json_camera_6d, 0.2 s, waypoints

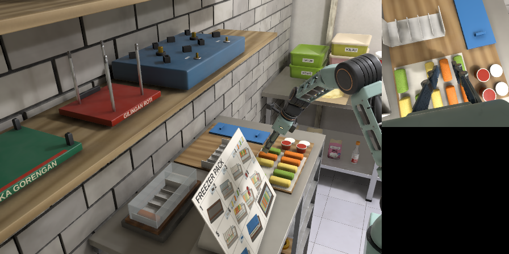R 331 77 1443, -26 66 70, 47 -55 69, 41. Base. Camera 825, -5 -89 -46
{"arm": {"position": [0.331, 0.077, 1.443], "rotation": [-0.844, -0.508, 0.173, 0.472, -0.548, 0.691], "gripper": 0.041}, "base": [0.000, 0.000, 0.000]}

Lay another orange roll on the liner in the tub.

{"arm": {"position": [0.333, 0.091, 1.449], "rotation": [-0.844, -0.508, 0.174, 0.472, -0.547, 0.692], "gripper": 0.041}, "base": [0.000, 0.000, 0.000]}
